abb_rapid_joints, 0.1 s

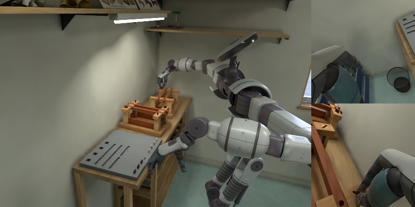R joints 112 93 -106 49 136 -70 -76, 443 -950 194, 4 4 -100, 92 38 6, 0, tips 22 45 153, 25 71 155, 8 56 78. L joints 106 105 -88 131 73 -59 32, 479 496 266, 0 0 -100, -100 0 0, 119, tips 22 14 152, 30 -130 154, 6 -130 154. Torso joints 525. Base. Camera 563 1358 920, -2 -93 -37, -100 2 2
T_ROB_R: MoveAbsJ [111.7,93.2,-106.0,49.2,136.5,-69.9,-76.4], vmax, fine, tool0;
T_ROB_R: g_MoveTo 0.0;
T_ROB_R: Set_thumb [22.2,44.9,153.2];
T_ROB_R: Set_index [24.8,71.2,155.0];
T_ROB_R: Set_middle [8.5,55.6,78.3];
T_ROB_L: MoveAbsJ [105.6,104.6,-87.7,131.3,72.8,-58.5,31.7], vmax, fine, tool0;
T_ROB_L: g_MoveTo 119.0;
T_ROB_L: Set_thumb [21.5,13.6,151.9];
T_ROB_L: Set_index [29.9,-129.6,153.6];
T_ROB_L: Set_middle [5.8,-130.2,154.5];
Set_torso [524.6];
Set_base [0.0,0.0,0.0];

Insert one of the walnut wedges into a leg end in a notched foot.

T_ROB_R: MoveAbsJ [111.7,93.2,-105.9,49.2,136.5,-69.9,-76.4], vmax, fine, tool0;
T_ROB_R: g_MoveTo 1.4;
T_ROB_R: Set_thumb [22.2,41.9,153.2];
T_ROB_R: Set_index [24.8,74.2,155.0];
T_ROB_R: Set_middle [8.4,55.6,78.2];
